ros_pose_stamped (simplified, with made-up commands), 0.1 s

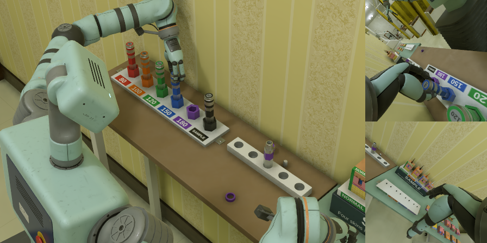R 317 -471 329, 0 0 -100, 100 0 0, 81, tips 13 -10 103, 18 89 104, 3 90 105. L 528 338 124, -1 -1 -100, 16 99 -1, 21, tips 13 -22 105, 21 -56 106, 5 -56 105. Base. Camera -212 -875 1237, 39 63 -67, 82 -57 -5
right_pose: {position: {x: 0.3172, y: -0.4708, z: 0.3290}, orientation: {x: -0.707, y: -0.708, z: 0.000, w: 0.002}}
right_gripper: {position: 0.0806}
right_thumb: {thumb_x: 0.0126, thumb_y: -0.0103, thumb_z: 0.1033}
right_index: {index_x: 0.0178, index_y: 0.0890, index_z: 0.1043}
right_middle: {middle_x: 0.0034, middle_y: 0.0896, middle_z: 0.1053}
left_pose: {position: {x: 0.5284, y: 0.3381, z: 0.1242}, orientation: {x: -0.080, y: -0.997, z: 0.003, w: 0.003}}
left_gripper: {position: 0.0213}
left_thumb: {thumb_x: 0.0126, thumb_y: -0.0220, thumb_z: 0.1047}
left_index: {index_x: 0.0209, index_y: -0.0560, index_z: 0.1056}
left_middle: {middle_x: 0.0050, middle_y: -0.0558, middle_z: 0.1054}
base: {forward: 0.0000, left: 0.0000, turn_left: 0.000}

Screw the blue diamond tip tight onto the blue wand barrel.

right_pose: {position: {x: 0.3169, y: -0.4708, z: 0.3291}, orientation: {x: -0.707, y: -0.708, z: 0.000, w: 0.001}}
left_pose: {position: {x: 0.5281, y: 0.3380, z: 0.1243}, orientation: {x: -0.026, y: -1.000, z: 0.003, w: 0.004}}
left_gripper: {position: 0.0231}
left_thumb: {thumb_x: 0.0126, thumb_y: -0.0205, thumb_z: 0.1046}
left_index: {index_x: 0.0207, index_y: -0.0568, index_z: 0.1054}
left_middle: {middle_x: 0.0050, middle_y: -0.0565, middle_z: 0.1052}
base: {forward: 0.0001, left: -0.0001, turn_left: 0.000}
